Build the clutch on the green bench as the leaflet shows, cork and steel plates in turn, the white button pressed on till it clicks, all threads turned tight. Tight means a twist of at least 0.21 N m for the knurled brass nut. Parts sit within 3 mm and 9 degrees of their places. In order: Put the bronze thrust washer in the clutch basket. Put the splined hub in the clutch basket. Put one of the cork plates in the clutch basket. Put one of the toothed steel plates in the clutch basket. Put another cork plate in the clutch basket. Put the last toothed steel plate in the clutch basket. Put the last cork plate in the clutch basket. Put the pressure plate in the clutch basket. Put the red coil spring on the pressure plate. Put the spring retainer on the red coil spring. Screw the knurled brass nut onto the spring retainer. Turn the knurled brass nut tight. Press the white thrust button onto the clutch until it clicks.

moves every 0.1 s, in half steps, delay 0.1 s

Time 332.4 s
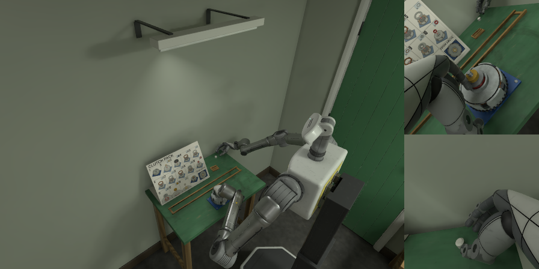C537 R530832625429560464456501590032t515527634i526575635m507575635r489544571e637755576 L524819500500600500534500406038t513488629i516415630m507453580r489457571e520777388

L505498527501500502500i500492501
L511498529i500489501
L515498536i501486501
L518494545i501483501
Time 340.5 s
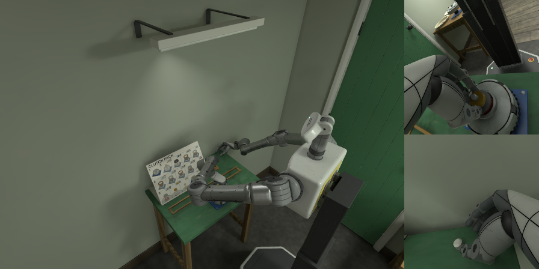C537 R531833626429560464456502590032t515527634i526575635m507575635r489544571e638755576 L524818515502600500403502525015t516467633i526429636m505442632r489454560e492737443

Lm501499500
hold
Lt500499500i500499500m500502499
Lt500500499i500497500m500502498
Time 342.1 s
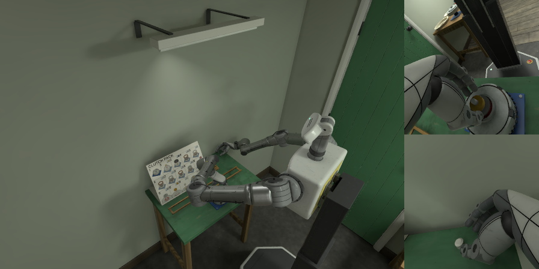C537 R531832626429560464456501590032t515527634i526575635m507575635r489544571e638755576 L524815513502600500403502525036t514476634i526423635m507423635r489457571e491736442

L501482497
L501492497
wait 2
Rt500499500i500502500m500499500
Rt498491502i498511502m499490494
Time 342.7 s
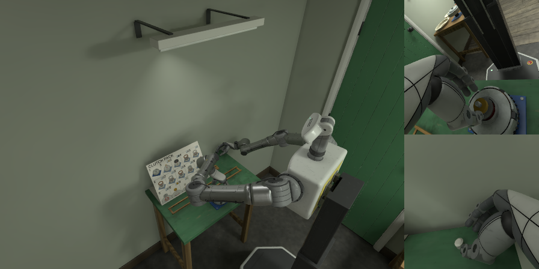C537 R531832626429560464456501590032t515527634i526575635m507575635r489544571e638755576 L524811513502600500403502525036t514476634i526423635m507423635r489457571e490734441

Rt496479502i496524502m499477476
Rt495471500i495530500m500476459
Rt496473497i493524497m498487460
Rm501495473
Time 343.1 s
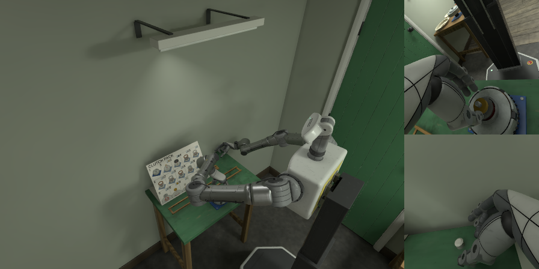C537 R531832626429560464456501590053t511506636i523598638m505552609r489544571e638755576 L524811513502600500403502525036t514476634i526423635m507423635r489457571e490734441

Ri496505498
Rm501499494
hold
Rt501504501i500493501 L500490496499496498500
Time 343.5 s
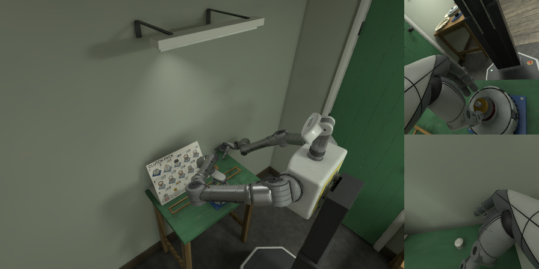C537 R531832626429560464456501590073t509490633i516612634m506547582r489544571e638755576 L524811513502600500403502525036t514476634i526423635m507423635r489457571e490734441

Rt501508501i500489501 L494476494498492497500e493484497
Rt502510501i500488501 L487470489496484493500
Rt502510500i500489500 L479476485495474489500
Rt502509500i500490500 L473486479493466485500
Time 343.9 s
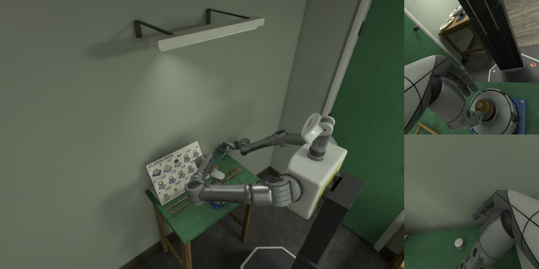C537 R531832626429560464456501590060t510498634i516601635m507547580r489544571e638755576 L523808512505600498402505519036t514476634i526423635m507423635r489457571e489731439

R502494492t502509500i500490500 L470494478493464485500
Rt502510500i500490500 L472498477492466486500
R503494493t502510500i500489500 L473500479492466486500
Rt502509500i500489500 L473500479493464485500
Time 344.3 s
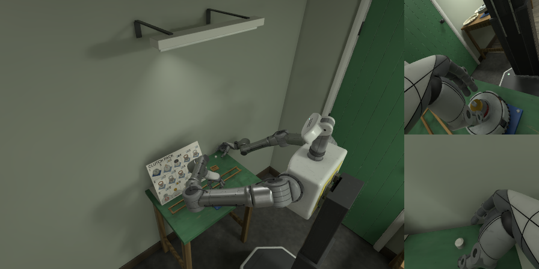C537 R531832626429560464456501590041t512510634i516587635m507547580r489544571e638755576 L517806508515599496401515495036t514476634i526423635m507423635r489457571e487732430

Rt502509500i500495500 L473500479493464485500
R495500489t501508500i500495500 L472500477493466485500e498502466
R486508481t501508500i500496500 L471498480493466485500
R478516476502500499500t499500499i500495499 L473500479493466485500
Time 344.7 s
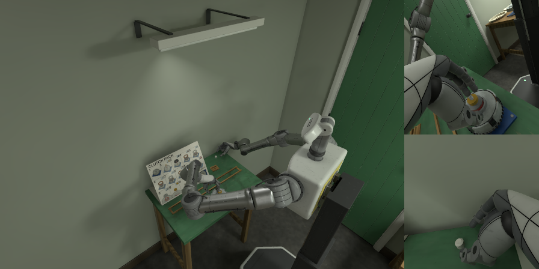C537 R530832625429560464456501590025t514522634i517578635m507547580r489544571e638756576 L512806504527596496408524469036t514476634i526423635m507423635r489457571e486733421

R476520477t500504499i501491498m500500497r500500498 L472500477492464486500
R481514484t500501500i499500500m500501500r500500501 L473500479493464488500
R490506487i500501500m500500501r500500501 L473498479494464487500
R498500492t500505500i500497500m500500499r500500499 L475500478493466485500
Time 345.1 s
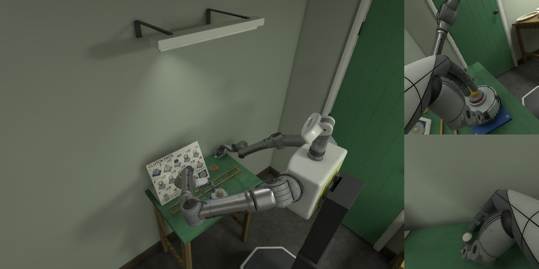C537 R525836622429561464456501590017t515526634i517571634m507547578r489543570e630757572 L506806500537593499422530445036t514476634i526423635m507423635r489457571e486733412

R503498493t500501500i500498500m500500501r501500500 L475498478493466485500
Rt501504501i500496501r500500501 L473500479492464486500e502498468
Rt501506501i500494501r500500501 L473500479492464486500e502496466
Rt502509500i500496500 L473500479493466485500e505500466
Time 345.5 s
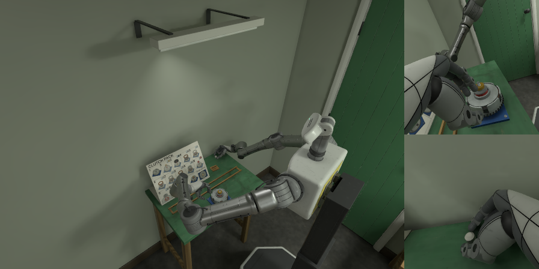C537 R524837622429561464456501590014t515528634i517571635m507547580r490543571e629757571 L500806496546589504442534426036t514476634i526423635m507423635r489457571e487733404

Rt501506500i500495500 L475500478493466485500e505498466
Rt501506500i500496500 L476500480494464487500
Rt500504499i500495499m500500499r500500499 L476500480493464488500
Rt500508497i501491497m500500497r500500497 L478500479493466485500e514510458
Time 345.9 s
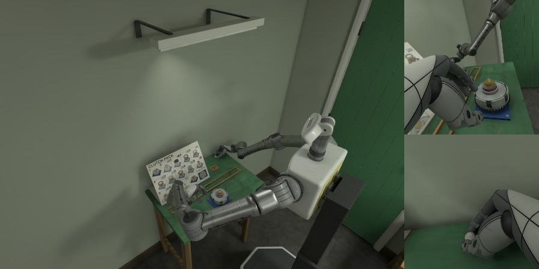C537 R524837621429561464456501590006t516534635i517566636m507547580r489544572e629757571 L495806492553584513466534413036t514476634i526423635m507423635r489457571e488732395

Rt501509497m500500496r500500497 L475500478493466485500e517518459
Rt500508497r500500497 L475500478493464485500e519520458
Rt500510497i501492497m500500497r500500497 L475498478493464488500e517514459
Rt500510497m500500497r500500497 L478500479492464486500e521514457
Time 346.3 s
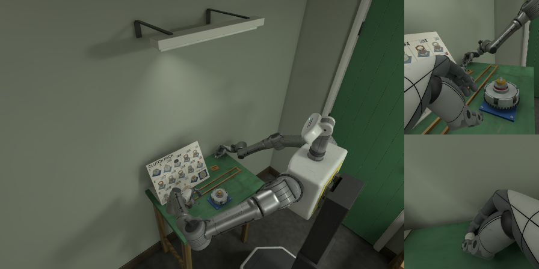C537 R524837621429561464456501590005t516534634i517564635m507547577r489544568e629757571 L489806488557579522492532406036t514476634i526423635m507423635r489457571e491734386

Rt500507498i501495498m500500497r500500497 L478500479493464485500
Rt500504499i501497499m500500497r500501497 L478500479494464487500
Rt500504499m500500497 L478498479494466487500e515500467
Rt500504499i500496499m500500499r500501500 L478498479493466485500e515498467
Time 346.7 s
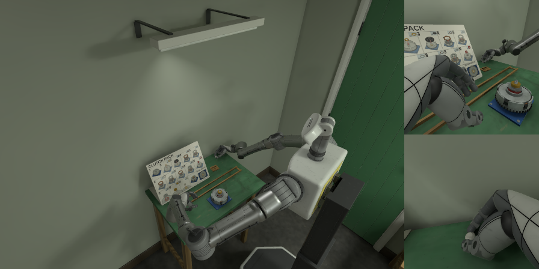C537 R524837621429561464456501590006t516535634i517565635m507548573r489544564e629758571 L484806484558575533520526406036t514476634i526423635m507423635r489457571e494734377

Rt500504499 L478500479492464486500e511494472
R505498497t500504499m500500501 L478500479493464488500e509490473
L478498479493464488500e507486477
L479498480493466485500
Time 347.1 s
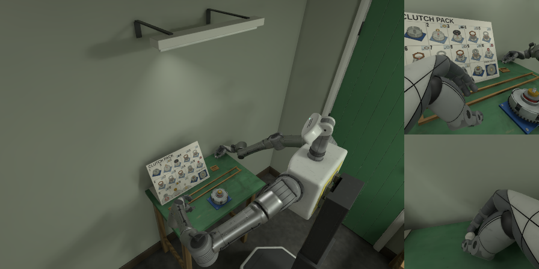C537 R524837621429561464456501590006t516534634i517565635m507547572r489545564e628757571 L478806479555571543546518413036t514476634i526423635m507423635r489457571e497732370

L479498480492466486500
L480500479493466488500
Rt500505499i501495498 L480498479493466488500
Rt500506499i501494498 L482500483494470490500
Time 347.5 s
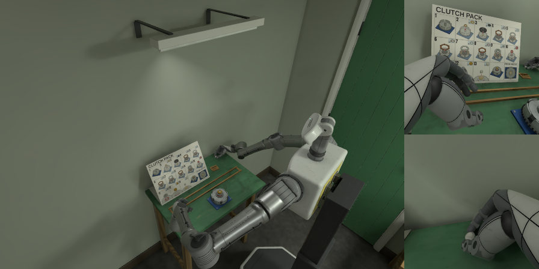C537 R524837621429561464456501590006t516534634i517565635m507547572r489545564e628757571 L473806476550568553567508426036t514476634i526423635m507423635r489457571e497726366

Rt500507498i501493498m500500499r500500499 L485498488495476491500
Rt500505499i501494499m500500498 L492498491496484493500
Rt500506498i501493498r500501498
Rt500508498i501492498m500501498
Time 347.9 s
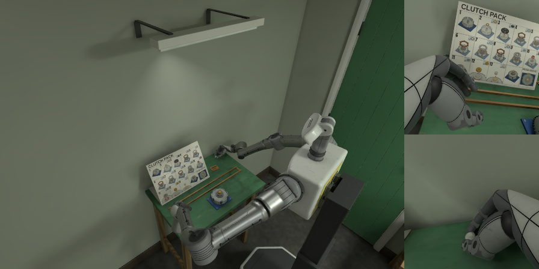C537 R524837621429561464456501590005t516535634i517565635m507548571r489545563e628757571 L469806473545567559579500439036t514476634i526423635m507423635r489457571e496719366

Rt500509498i501491497m500501498r500501498
Rt500509498m500501498
Rt500509497
R504488495t500509497m500500499
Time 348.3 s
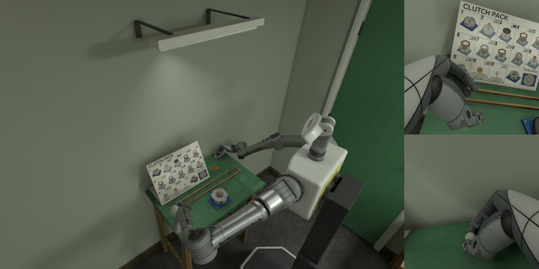C537 R524837621429561464456501590006t516535634i517564635m507549569r489546561e628757571 L469806473545567559580500440036t514476634i526423635m507423635r489457571e495718366

R503466493t500509497
R502434492t499508498i501493498
R507406496t499507498i501494498
R517394490t499508498i501492498e574522502
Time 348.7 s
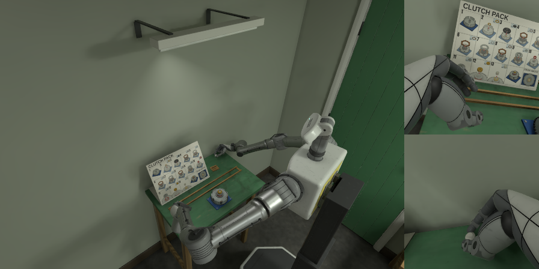C537 R524831621429561464456502590006t516535634i517564635m507549568r489546561e637761571 L469806473545567559580499440036t514476634i526423635m507423635r489457571e495718366

R529398471499498503500t500509498i502491497e579516503
R543420448t500509498e586524492
R561450430t500509498e591536477
R572476418499498503500t500510497e594538466
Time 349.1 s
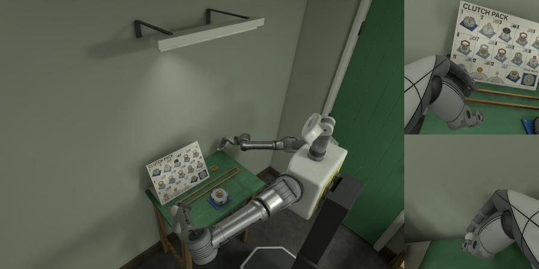C537 R530812616429562465456501590006t516534634i518564635m507549568r489546561e655768570 L469806473545567559580499440036t514476634i526423635m507423635r489457571e495718366

R575492412t500510497r500500499
R575498412t500510497
R574502410497496502500t500509497
R572502407t500509498
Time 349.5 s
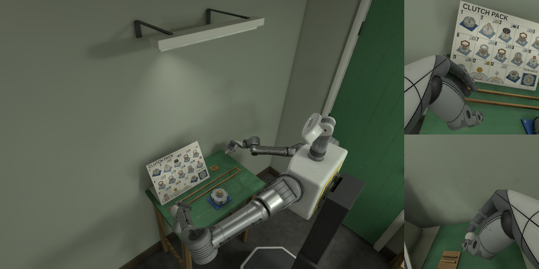C537 R545809600429562466457500590005t516535634i518564635m507549568r489546560e674776560 L469806473545567559580500440036t514476634i526423635m507423635r489457571e495718366

R562502401t500509498
R545502393t500509498
R520502387499496503500t500509497e527532437
R502502400t500509497e510528447
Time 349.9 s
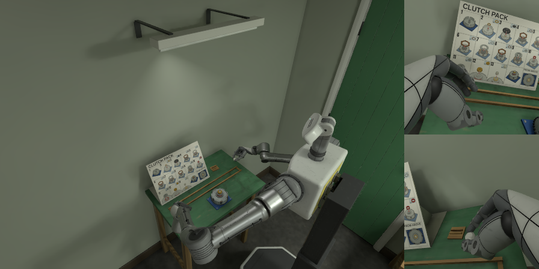C537 R558809580429561465456501590006t516535634i518564635m507549568r489546560e689783547 L469806473545567559580500440036t514476634i526423635m507423635r489457571e495718366

R496502439497496502500t500509497e499516472
Rt500509498e496504493
Rt500508498i500493498
Rt500505499i500496499r500500501
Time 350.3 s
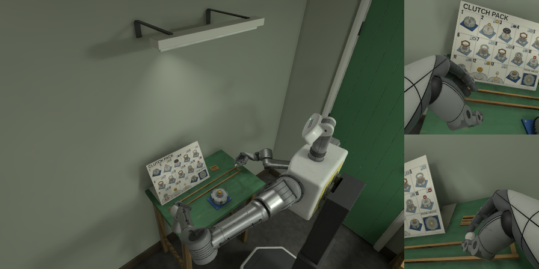C537 R558809567429561464455501589006t516535634i518564635m507549568r489546560e690787539 L469806473545567559580500440036t514476634i526423635m507423635r489457571e495718367

Rt500504499i500497499m500499502r500500502
Rt500504499m500499503r500499503
R502498496t500504499m500499503r500499503 L503496498
Rt500504499m500500503
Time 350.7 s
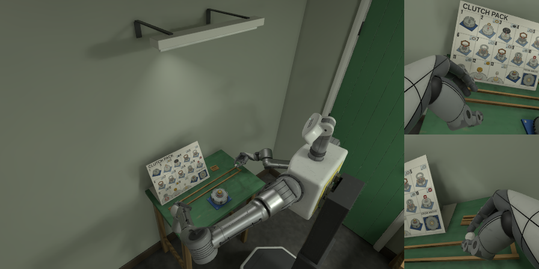C537 R558809567429560463454501589006t516534634i517565635m507548570r489546562e690787539 L469806473545567559580500440036t514476634i526423635m507423635r489457571e495718367

R502500499
L504498500
hold
R502498496
R486498466
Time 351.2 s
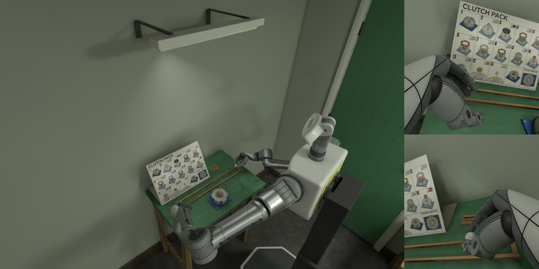C537 R558809567429560463454501589006t516534634i517565635m507548573r489545564e690787539 L469806473545567559580500440036t514476634i526423635m507423635r489457571e495718366

R465500428
R451502404500498500500t500503499r500500501
R446502400t499503499
R443500403t499503499e439534434
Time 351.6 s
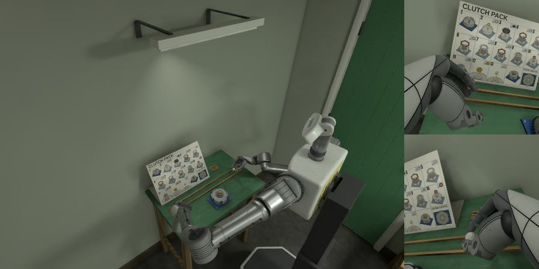C537 R551810555430560463454501589006t516534634i517565635m507548573r489545564e684793530 L469806473545567559580500440036t514476634i526423635m507423635r489457571e495718366

R442500404t500504499e436528434
R442502404e436522434
R443502403500498500500e441514454
R444500405e448506487
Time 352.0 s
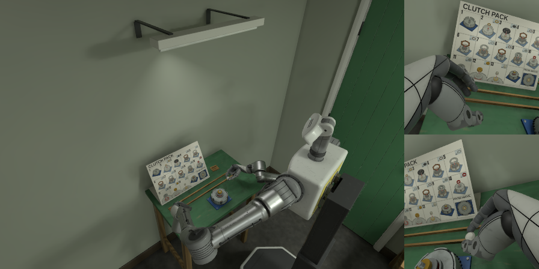C537 R539810535430560462453501589006t516534634i517565635m507548573r489545565e671799515 L469806473545567559580500440036t514476634i526423635m507423635r489457571e495718367

R446500409t500504499i501495499e448500511
R457500426t500505499i501494499e452496518
R468500444t500507499i501493498m500500499r500500499e461496517
R486498469t500506499i500495498m500500498r500500498e477496512
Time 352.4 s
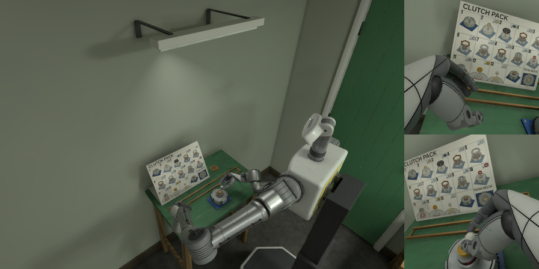C537 R527811516430561462453501588006t516534634i517564635m507548573r489545565e661799514 L469806473545567559580500440036t514476634i526423635m507423635r489457571e495718367

R497498488t500504499i500497499m500500499r500500499e489498509
Rt500504499e496498505
Rt500504499m499500501r500500501
Rt500504499
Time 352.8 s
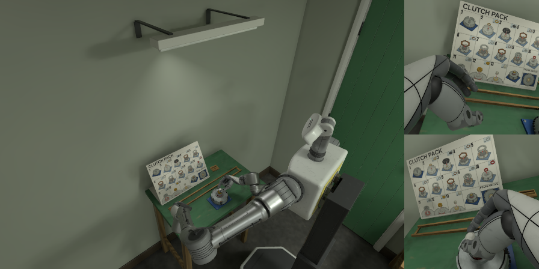C537 R525811512430561462453501588006t516534634i517565635m507548571r489545563e658799516 L469806473545567559580500440036t514476634i526423635m507423635r489457571e495718367

hold
hold
R504498502
hold
hold
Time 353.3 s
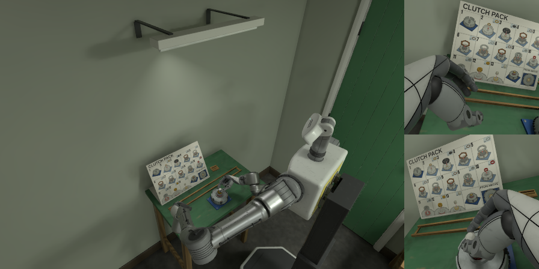C537 R525811512430561462453501588006t516534634i517565635m507548572r489545564e658799516 L469806473545567559580500440036t514476634i526423635m507423635r489457571e495718367

hold
R501508502t500505499i501494499m500500501r500499501
R500516504502500499500t500510498i501490497r499500500
R502518503t500513496i502486495m500500498r500501498
R504516502t500513496m500500497r500501497
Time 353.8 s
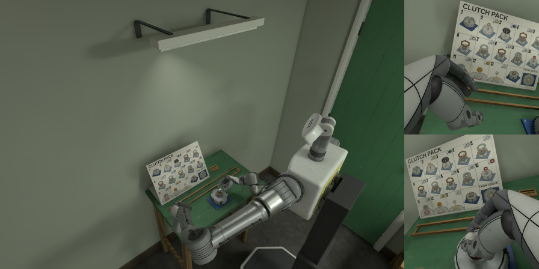C537 R525812513430561462453501588005t516535634i517564635m507548573r489545565e659799516 L469806473545567559580500440036t514476634i526423635m507423635r489457571e495718367

R503514501t500513496m500500497r500501497
R503516501t501516495i503484494m500501497
Rt501519494i503482493
Rt501522492i503478491
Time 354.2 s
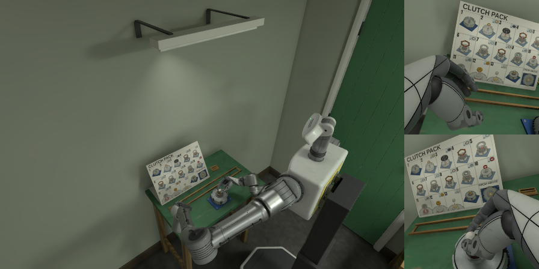C537 R525815513430561462453500588004t516535634i518564635m507548569r489546561e659799515 L469806473545567559580500440036t514476634i526423635m507423635r489457571e495718367

R505500501t502524491i504476489r500500499
R507490503t502526490i505474488
R507484503t502527489i505473487
R508480502t502527489
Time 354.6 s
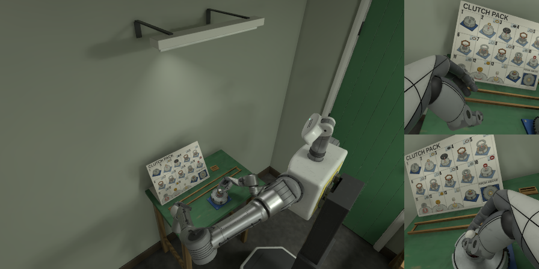C537 R524815513431561462453501588003t516537634i517563635m507549568r489546560e659799515 L469806473545567559580499440036t514476634i526423635m507423635r489457571e495718367

R507480500t502528488i505473487
Rt502528488
Rt502527489
R510488505t502525489
